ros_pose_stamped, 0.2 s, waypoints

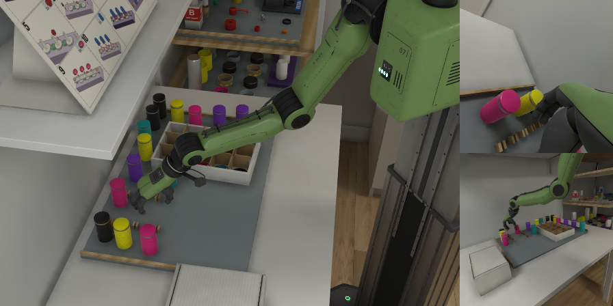R 565 -328 129, -4 -25 -97, 100 -5 -3, 58, tips 15 10 125, 23 83 126, 6 84 125, -10 40 66. Base. Camera 876 757 1293, -33 -67 -66, -90 44 0
pose: {position: {x: 0.5648, y: -0.3282, z: 0.1286}, orientation: {x: 0.718, y: 0.684, z: -0.104, w: 0.077}}
gripper: {position: 0.0583}
thumb: {thumb_x: 0.0151, thumb_y: 0.0101, thumb_z: 0.1247}
index: {index_x: 0.0234, index_y: 0.0833, index_z: 0.1256}
middle: {middle_x: 0.0060, middle_y: 0.0836, middle_z: 0.1251}
ring: {ring_x: -0.0100, ring_y: 0.0401, ring_z: 0.0665}
base: {forward: 0.0000, left: 0.0000, turn_left: 0.000}

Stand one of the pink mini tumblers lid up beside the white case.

pose: {position: {x: 0.6089, y: -0.2768, z: 0.1195}, orientation: {x: 0.668, y: 0.733, z: -0.088, w: 0.098}}
gripper: {position: 0.0579}
thumb: {thumb_x: 0.0152, thumb_y: 0.0101, thumb_z: 0.1248}
index: {index_x: 0.0232, index_y: 0.0836, index_z: 0.1256}
middle: {middle_x: 0.0052, middle_y: 0.0836, middle_z: 0.1259}
ring: {ring_x: -0.0102, ring_y: 0.0397, ring_z: 0.0672}
base: {forward: 0.0000, left: 0.0000, turn_left: -0.001}
